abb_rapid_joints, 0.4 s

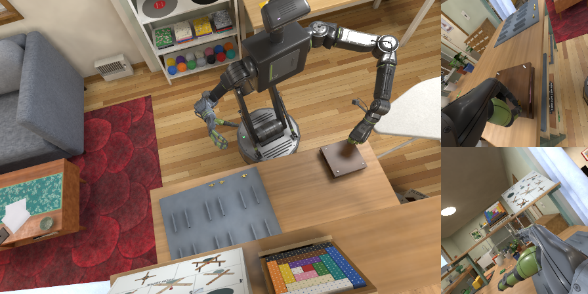R joints -24 26 72 142 86 -49 56, 316 -398 1210, 79 61 -8, 60 -73 32, 96, tips 15 -12 123, 21 106 124, 4 106 125, -13 107 122, -28 104 102. L joints 85 48 -100 90 109 -44 -38, 516 166 915, 1 0 -100, -37 93 0, 0, tips 18 -40 122, 16 -56 124, 7 -44 65, -10 -41 58, -22 -41 53. Torso joints 445. Base. Camera 813 -540 2226, -42 7 -91, 44 89 -14
T_ROB_R: MoveAbsJ [-23.9,25.9,71.9,142.4,86.3,-48.8,56.5], vmax, fine, tool0;
T_ROB_R: g_MoveTo 96.0;
T_ROB_R: Set_thumb [14.9,-12.0,123.1];
T_ROB_R: Set_index [21.1,105.6,124.2];
T_ROB_R: Set_middle [3.9,106.3,125.3];
T_ROB_R: Set_ring [-12.6,106.7,121.6];
T_ROB_R: Set_little [-28.2,104.4,102.2];
T_ROB_L: MoveAbsJ [85.2,48.4,-100.2,89.7,108.9,-43.9,-38.0], vmax, fine, tool0;
T_ROB_L: g_MoveTo 0.0;
T_ROB_L: Set_thumb [18.3,-39.9,121.8];
T_ROB_L: Set_index [16.2,-56.4,123.6];
T_ROB_L: Set_middle [6.7,-44.3,65.3];
T_ROB_L: Set_ring [-10.2,-41.3,58.0];
T_ROB_L: Set_little [-21.6,-40.8,52.6];
Set_torso [445.5];
Set_base [0.0,0.0,0.0];

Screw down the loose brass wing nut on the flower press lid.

T_ROB_R: MoveAbsJ [-23.8,26.4,72.0,142.4,86.0,-48.9,57.1], vmax, fine, tool0;
T_ROB_L: MoveAbsJ [78.3,34.4,-86.7,63.9,119.5,-80.3,-90.0], vmax, fine, tool0;
T_ROB_L: g_MoveTo 0.3;
T_ROB_L: Set_thumb [15.3,-35.6,123.3];
T_ROB_L: Set_index [15.6,-58.0,124.7];
T_ROB_L: Set_middle [6.7,-43.7,69.7];
T_ROB_L: Set_ring [-10.0,-40.8,61.0];
T_ROB_L: Set_little [-21.2,-40.0,55.4];
Set_torso [443.8];
Set_base [0.0,-0.1,0.0];
